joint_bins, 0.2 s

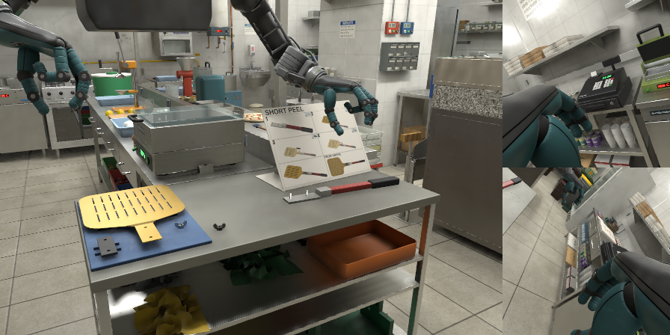R joints -10 42 15 127 77 -77 -52, 424 -295 399, 28 4 -96, 37 92 15, 32, tips 15 24 124, 23 71 126, 6 71 125, -10 40 66. L joints -11 43 -21 127 -23 -63 83, 486 288 311, 48 0 -88, -78 -46 -43, 52, tips 15 -14 124, 23 -80 125, 6 -80 125, -10 -40 66. Torso joints 668. Base. Camera 1094 -365 484, -81 51 -30, 53 85 -1

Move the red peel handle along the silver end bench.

153 132 96 118 138 120 100 96 128 128 128 128 128 128 128 128 128 128 128 128 117 116 144 123 120 111 152 138 128 128 128 128 128 128 128 128 128 128 128 128 128 128 128 128
